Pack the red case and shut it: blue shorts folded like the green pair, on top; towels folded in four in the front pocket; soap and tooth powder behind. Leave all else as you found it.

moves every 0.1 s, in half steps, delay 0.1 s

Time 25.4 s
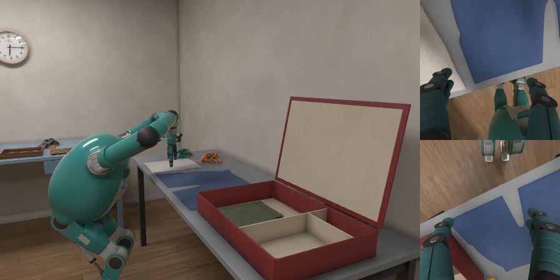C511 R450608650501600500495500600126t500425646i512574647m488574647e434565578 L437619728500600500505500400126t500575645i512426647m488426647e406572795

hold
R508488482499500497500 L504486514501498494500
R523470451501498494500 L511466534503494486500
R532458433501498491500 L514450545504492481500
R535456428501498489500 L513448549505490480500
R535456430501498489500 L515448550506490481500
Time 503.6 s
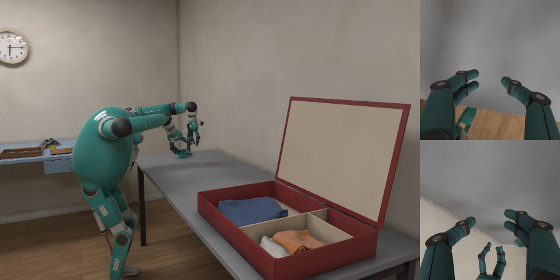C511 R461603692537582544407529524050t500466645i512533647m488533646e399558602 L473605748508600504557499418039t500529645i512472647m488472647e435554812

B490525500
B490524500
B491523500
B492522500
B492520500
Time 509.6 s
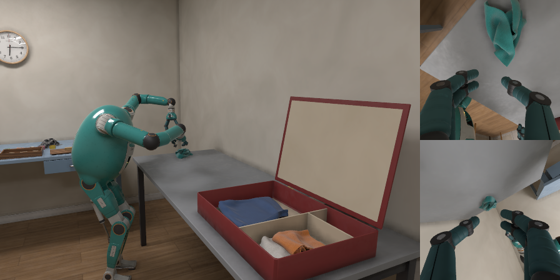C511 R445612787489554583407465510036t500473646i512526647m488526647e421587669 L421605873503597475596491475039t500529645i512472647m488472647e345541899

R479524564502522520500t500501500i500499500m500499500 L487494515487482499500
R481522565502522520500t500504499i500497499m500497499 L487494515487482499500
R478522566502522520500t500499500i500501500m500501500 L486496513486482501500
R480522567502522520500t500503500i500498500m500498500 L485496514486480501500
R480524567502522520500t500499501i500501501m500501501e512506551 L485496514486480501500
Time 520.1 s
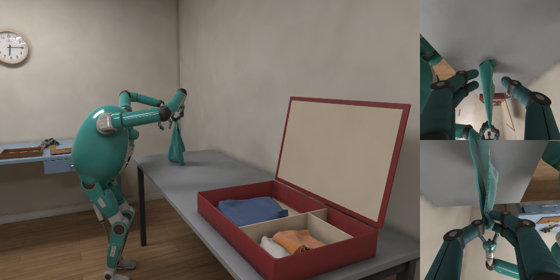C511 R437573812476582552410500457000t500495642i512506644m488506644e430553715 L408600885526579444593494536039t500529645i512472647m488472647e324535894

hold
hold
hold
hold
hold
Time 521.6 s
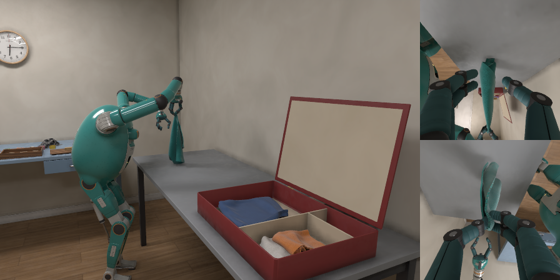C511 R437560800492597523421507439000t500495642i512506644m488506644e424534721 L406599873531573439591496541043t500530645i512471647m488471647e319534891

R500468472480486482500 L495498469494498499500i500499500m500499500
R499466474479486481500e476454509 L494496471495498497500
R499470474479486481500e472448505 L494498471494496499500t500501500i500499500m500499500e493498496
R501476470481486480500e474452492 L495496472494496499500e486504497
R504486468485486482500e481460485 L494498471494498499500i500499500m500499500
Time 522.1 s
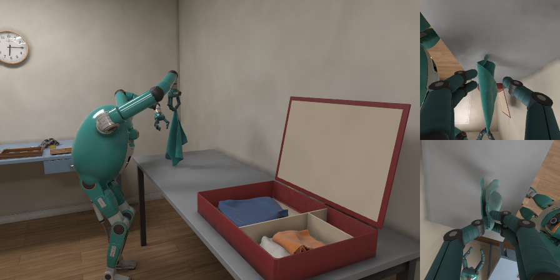C511 R437552792507600504431508428000t500495642i512506644m488506644e418523722 L405598864533569436590497544045t500531645i512470647m488470647e315533890

R504488468486486480500e486470480 L495496469495498497500
R503488467486486480500e484468479 L495496469494496499500t500501500i500499500
R503488467483486481500 L495496472494496499500
R503488467486486480500 L495498472494498499500i500499500m500499500
R502490469486486480500 L494498471494498499500
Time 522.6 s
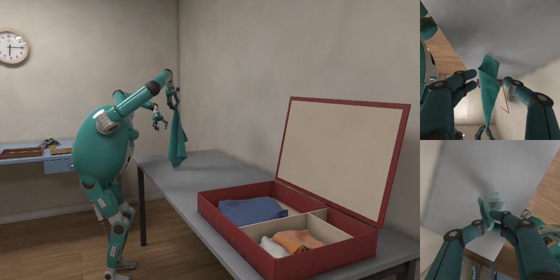C511 R439549783525596493443509418000t500495642i512506644m488506644e414515716 L403597856536565433589498546046t500532645i512469647m488469647e312534888

R504488468485488482500e484476479 L495496469494498499500t500501500i500499500m500499500
R503488467483488481500e482474478 L495496469495496497500
R503488467484486479500e489482475 L494498471495496497500t500501500i500499500m500499500
R503488467486486480500e492486474 L495496472494498499500
R503492467485486482500e492488474 L496498470494498499500t500501500i500499500m500499500
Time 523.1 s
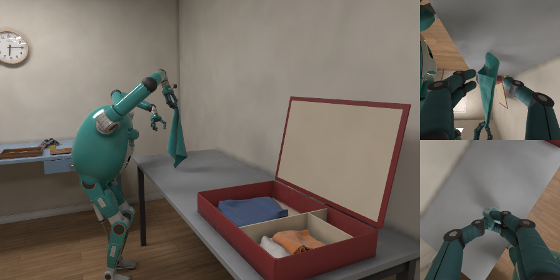C511 R440546774544588484455506411000t500495642i512506644m488506644e411510710 L401596848539561431587499549048t500533645i512468647m488468647e309534887

R503490467485486482500e491488472 L496498470494498499500
R503490470485488482500e490488473 L493498473494498499500
R502494480491492488500 L496498484497498498500
hold
hold
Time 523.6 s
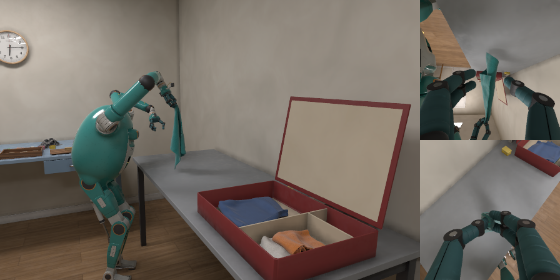C511 R441544768556580480464502407000t500495642i512506644m488506644e409508705 L400595843541557429586500550049t500534645i512467647m488467647e307534886

L500500500
hold
hold
hold
hold
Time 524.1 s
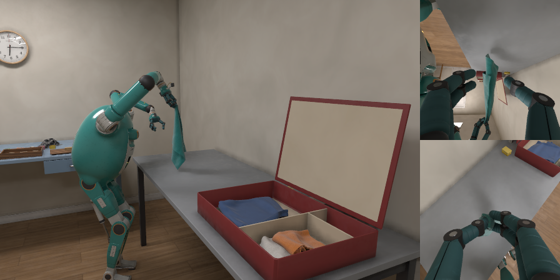C511 R441544768556581480464502407000t500495642i512506644m488506644e409508705 L400595843541557429586500550049t500534645i512467647m488467647e307534886

hold
hold
hold
B500499500
B502495500
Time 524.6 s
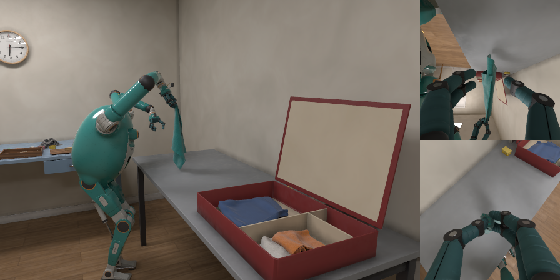C511 R441544768556581480464502407000t500495642i512506644m488506644e409508705 L400595843541557429586500550049t500534645i512467647m488467647e307534885

B503491500
B505487500
B506483500
B508478500
B509475501
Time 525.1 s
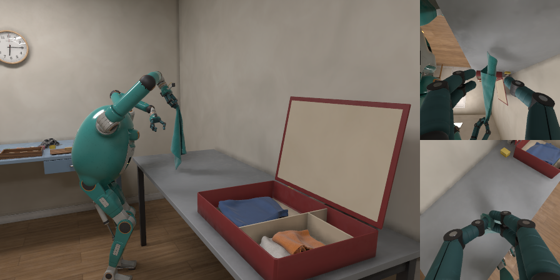C511 R444544760556581480464502407000t500495642i512506644m488506644e412508697 L404595835541557429586500550049t500534645i512467647m488467647e310534878

B510472501
B511470500
B512467500
B512465500
B513463501
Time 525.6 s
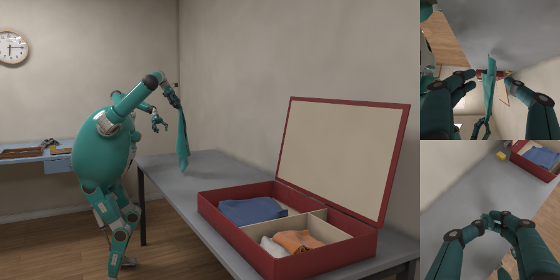C511 R451544744556581480464502407000t500495642i512506644m488506644e419508681 L411595819541557429586500550049t500534645i512467647m488467647e317534861

B513463501
B514462500
B514462500
B513462501
B513463501
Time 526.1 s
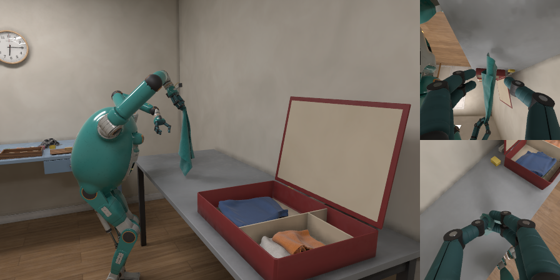C511 R460544724556581480464502407000t500495642i512506644m488506644e428508661 L419595798541557429586500551049t500534645i512467647m488467647e325534841

B513464500
B512466500
B511469500
B510472500
B509474500
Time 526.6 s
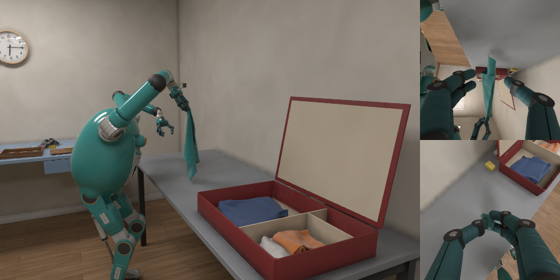C511 R467544706556581480464502407000t500495642i512506644m488506644e435508644 L426595781542558430586500551049t500534645i512467647m488467647e332534824

B508477501
B507481501
B505486500
B504490500
R498498503 B502494500
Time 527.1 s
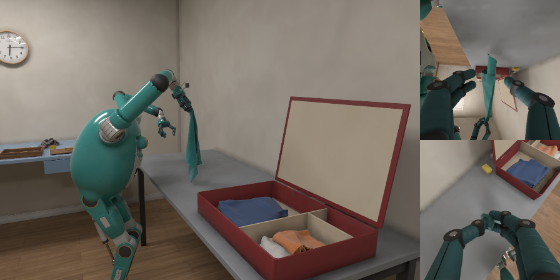C511 R471544697556581480464502407000t500495642i512506644m488506644e439508635 L430595772542558430586500551049t500534645i512467647m488467647e336534814

B501497500
hold
hold
hold
hold
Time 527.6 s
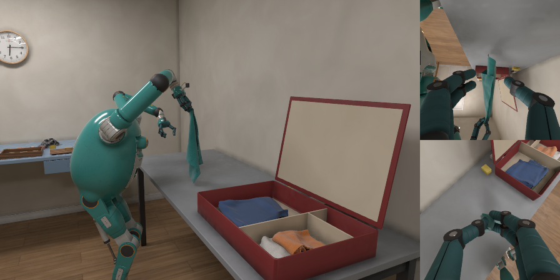C511 R471544697556581480464502407000t500495642i512506644m488506644e439508634 L430595771542557430586500551049t500534645i512467647m488467647e336534814

hold
hold
hold
hold
hold
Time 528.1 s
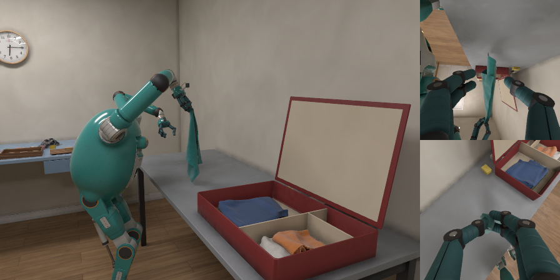C511 R471544697556581480464502407000t500495642i512506644m488506644e439508634 L430595771542557430586500551049t500534645i512467647m488467647e336534814

hold
hold
hold
hold
hold
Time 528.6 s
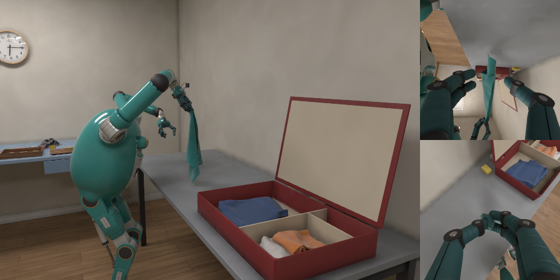C511 R471544697556581480464502407000t500495642i512506644m488506644e439508634 L430595771542557430586500551049t500534645i512467647m488467647e336534814

hold
hold
hold
hold
hold
